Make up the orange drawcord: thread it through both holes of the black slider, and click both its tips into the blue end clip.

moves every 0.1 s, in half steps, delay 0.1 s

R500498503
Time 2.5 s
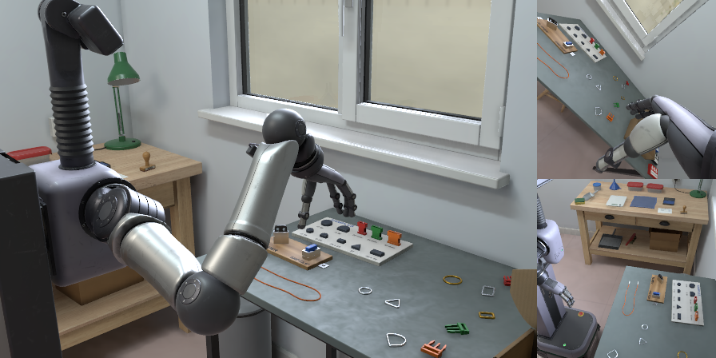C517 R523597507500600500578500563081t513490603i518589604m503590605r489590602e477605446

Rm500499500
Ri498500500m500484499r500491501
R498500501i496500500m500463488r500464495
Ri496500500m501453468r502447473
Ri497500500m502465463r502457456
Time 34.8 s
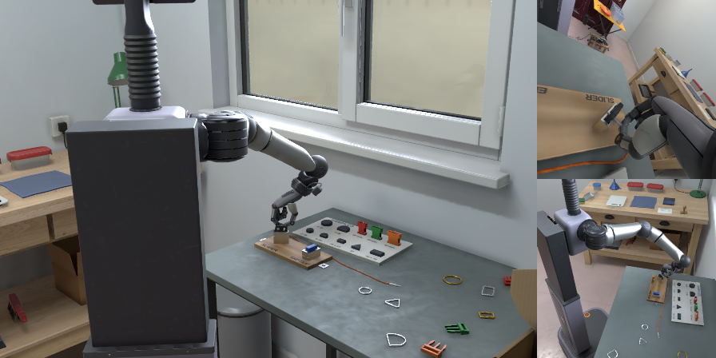C517 R508670670500599487400500501000t514533591i516544593m505538552r491537547e479588645

R495498479
hold
hold
hold
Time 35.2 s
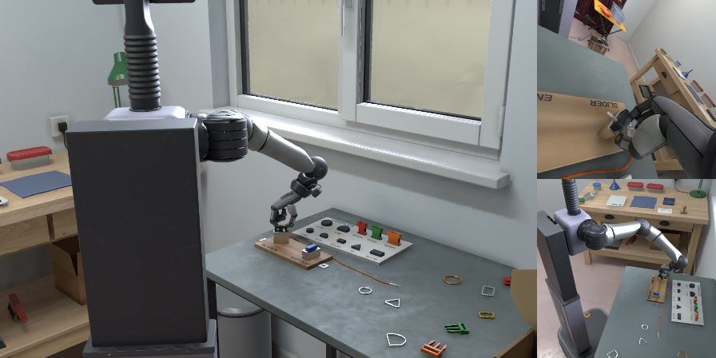C517 R507670667500599487400500501000t514533591i516544593m505538552r491537547e476588645

Rt502514491
Rt502509494i502491493m500499503r500499502
Rt500500497i500501497m500498506r500499504
Rt500494500i499508499m500499509r500497506
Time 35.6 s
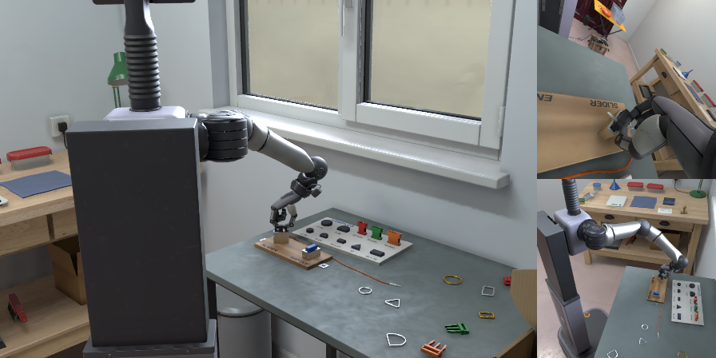C517 R507670667500599486400500501000t514533591i516544592m505538554r491536548e476588645

Rt500493500i499509500r500499505
Rt500493501i499508501m500500504r500499504
Rt500497500i499503500r500500503
Rm500500501
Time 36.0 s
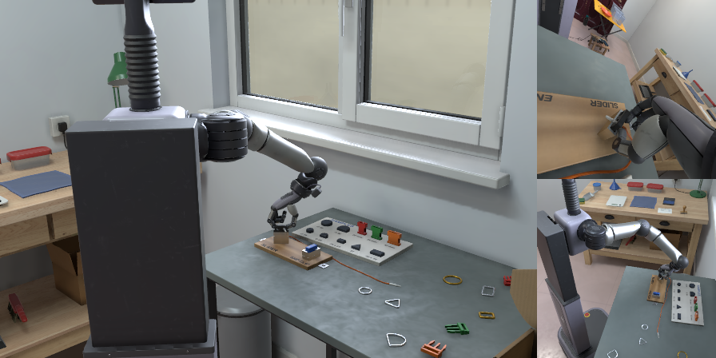C517 R507670667500599486400500501006t514526591i515553592m505537562r491534554e476588645

Ri500499500
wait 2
R498502504
R497504509
R497504509
hold
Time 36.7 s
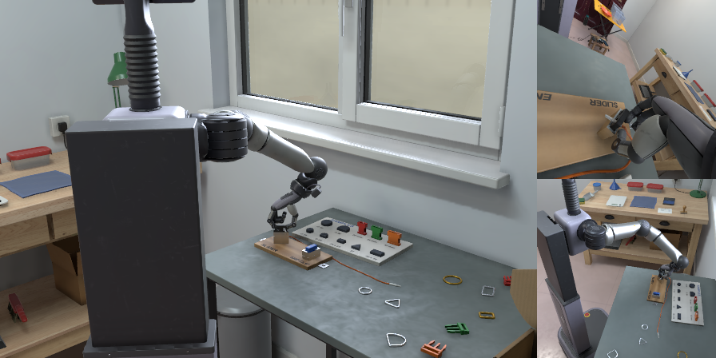C517 R507670667500599486400500501006t514526590i515553592m505537562r491534555e477588645

hold
hold
Rt500503500i500496500
Rt500504500i500495500
Ri500495500
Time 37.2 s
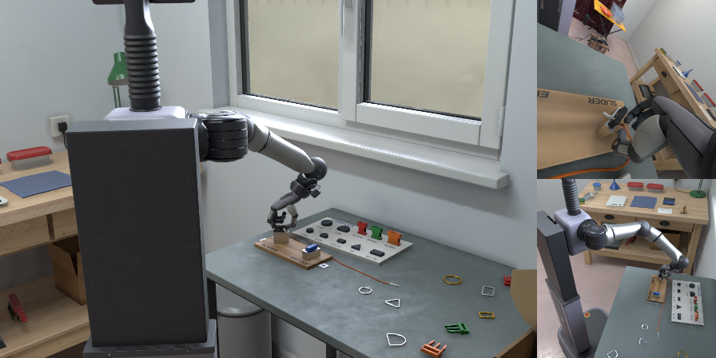C517 R507670668500599486400500501003t514528590i515550592m505537562r491534555e477588645

Rt500503500i501495500
Ri501495500
Rt500503500i501495499
Rt500503500i500495499
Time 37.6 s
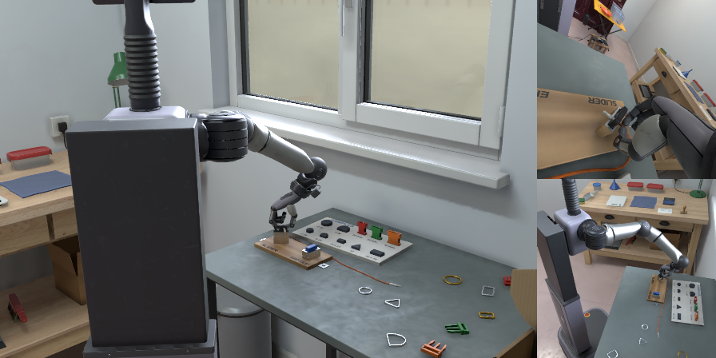C517 R507670668500599486400500501000t514531591i516545592m505537562r491534555e477588645

Rt500504500i500495499
Rt500504500i501495498
Rt500503499i500497498
Rt501504497i501495496
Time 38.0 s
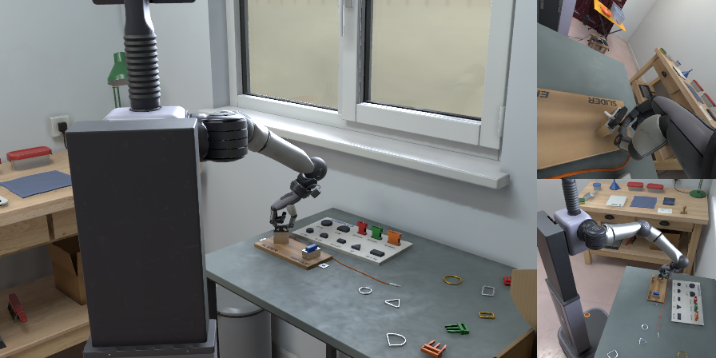C517 R507670668500599486400500501000t514532592i516544593m505537562r491534555e477588645

Rt501507496i502492495m500500497r500500498
Rt501509494i502490493
R499498496r500500498
R500496493t501509495m500500497r500500498
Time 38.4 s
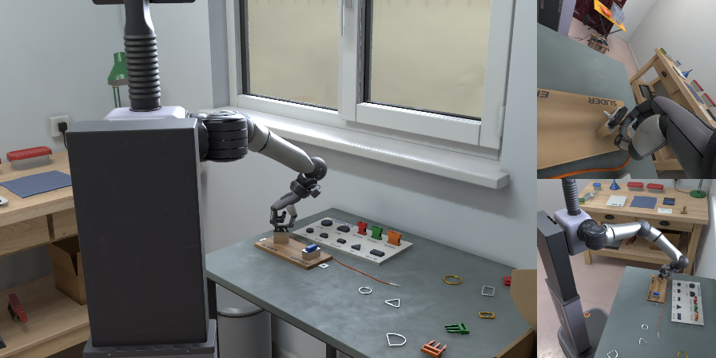C517 R507670668500599486400500501000t515532591i516543592m506537560r491534553e477588645

R499494491r500500498
R499492491m500500497r500500498
Rm500500497r500500498
Rr500500498
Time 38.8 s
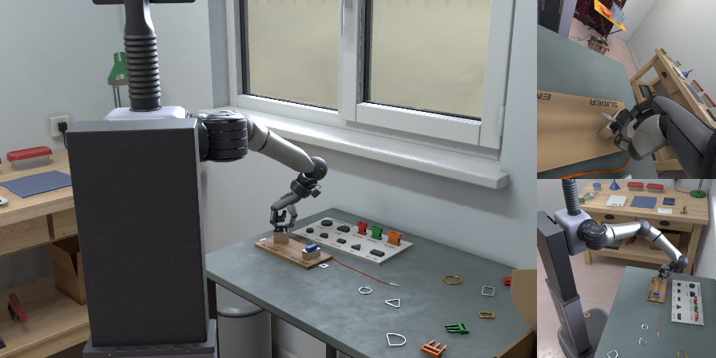C517 R507670667500599486400500501000t515532591i516543592m506537556r492534551e477588645

Rm500500498r500500498
Rm500500498r500501498
Rm500501498r500501498
hold
Rt501508496i501492495m500501500
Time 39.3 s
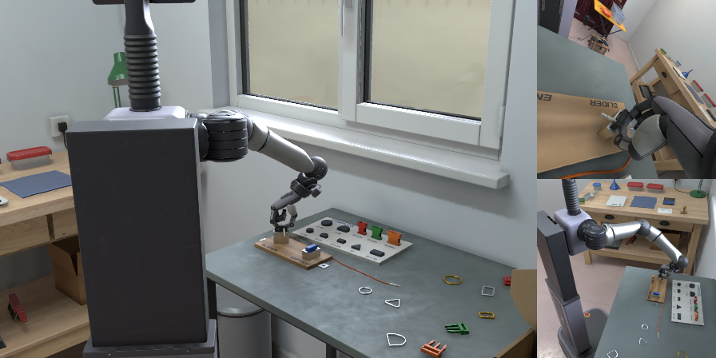C517 R507670667500599486400500501000t515532591i516543592m506537553r491535548e476588645

Rt500502498i500499497m500499504r500499503
Rt500496499i499507499m500498507r500499506
Rt500494500i499509500m500500505r500499507
Rt500493500i499509500m500500505
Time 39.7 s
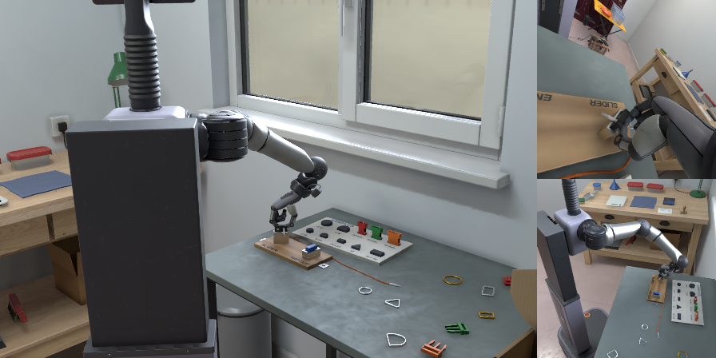C517 R507670667500599486400500501000t515532590i516545591m506536557r492534551e476588645

Rt500496500i499505500m500500504
Rt500499500i499501500
hold
hold
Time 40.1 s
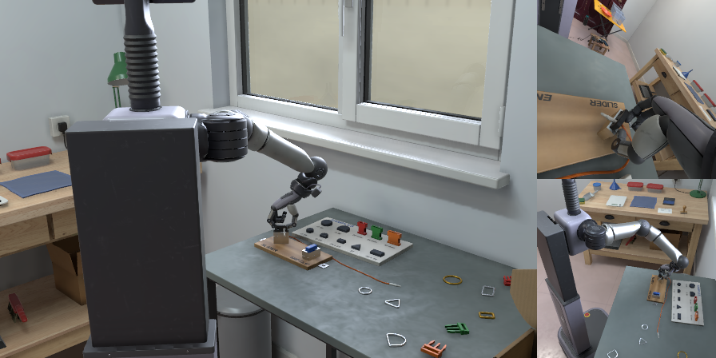C517 R507670667500599486400500501006t515526590i515553592m506536562r492534555e476588645

hold
R497480500
R497466500503500500500
R498460497512500499500
R499468491522500500500
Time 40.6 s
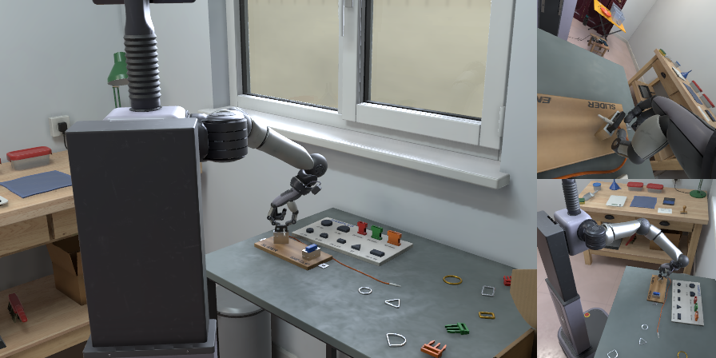C517 R507667667500599487400500501006t515526590i515553592m506536562r492534555e476586645

R500482486532500500500
R501490480538502498500
R500498478540502499500
R498498477543502499500
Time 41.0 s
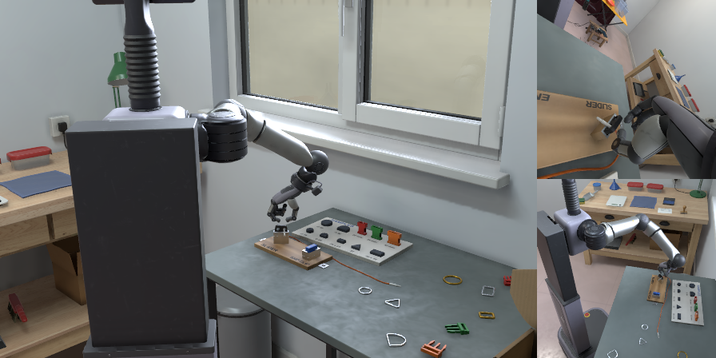C517 R507664666500600506400500502006t515526590i515553592m506536562r492534555e473581646

R500500478543502499500
R500500478543502499500
R499502481539502500500
R499502484535500498500
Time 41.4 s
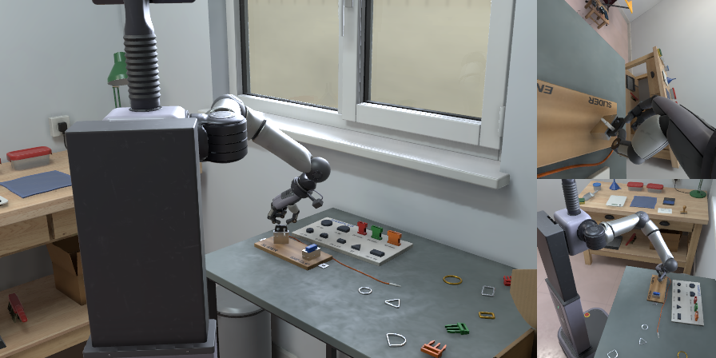C517 R507664663501595531400500503006t515526590i515553592m506536562r492534555e472577646

R498500487526500499500
R498500490519500499500
hold
hold
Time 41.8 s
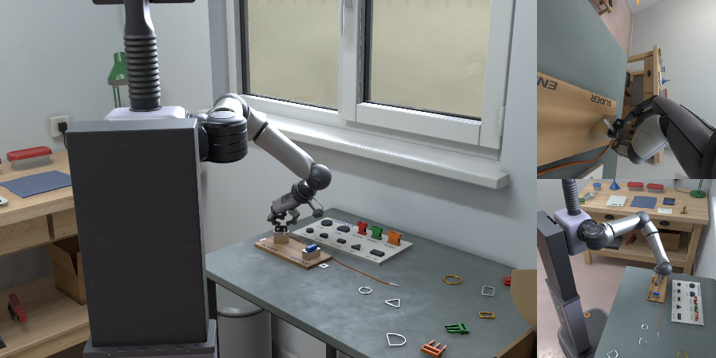C517 R507664661501589545400500503006t515526590i515553592m506536562r492534555e474577646

hold
R499498498
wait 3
R499506498494498499500
R499514498487494499500
R499520498483490500500
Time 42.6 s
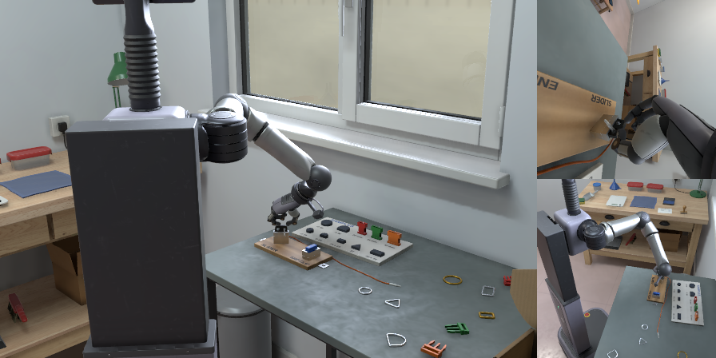C517 R507664661501589545400500503006t515526590i515553592m506536562r492534555e474577646

R499524498483490500500
R499524496487492499500
R498524497492496499500
R499516498
